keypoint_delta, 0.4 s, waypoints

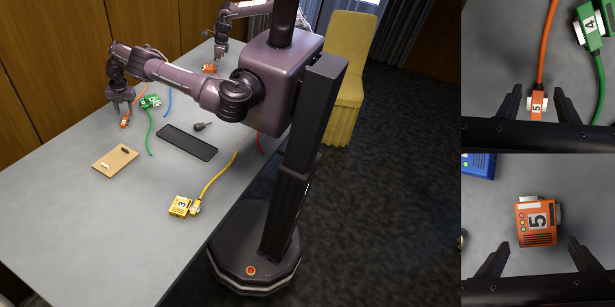R -28 887 1530, -17 99 0, -3 0 100, 84. L -407 889 1094, 0 100 0, 100 0 -1, 46. Base. Camera 930, 4 71 70, 100 -6 0

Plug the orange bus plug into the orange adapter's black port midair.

R501526500499500501499500501 L500528500500499500500499500 B500500500
